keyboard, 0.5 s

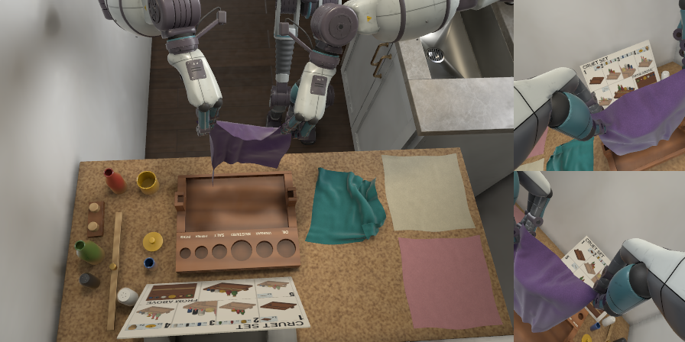R -88 799 470, -3 97 -24, 36 -21 -91, 0, tips 17 46 153, 30 59 153, 6 62 154. L 105 842 492, -27 96 -7, -4 7 100, 0, tips 20 -51 154, 31 -64 155, 5 -62 154. Base. Camera 1214, 3 91 41, 100 -3 0

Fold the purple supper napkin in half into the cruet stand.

R> a33 f36 w6 i6 e13 l4 L> a26 k1 q2 l12
